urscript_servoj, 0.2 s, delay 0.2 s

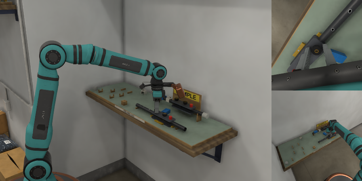R joints 42 8 100 0 72 18, 558 -442 70, 0 0 -100, 86 50 0, 33. Camera -776 -1100 710, 81 48 -33, 51 -86 0
servoj([0.7257, 0.1379, 1.7466, -0.0019, 1.2523, 0.3170])
rq_move(178)

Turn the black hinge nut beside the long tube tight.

servoj([0.7283, 0.1377, 1.7468, 0.0059, 1.2530, -0.7264])
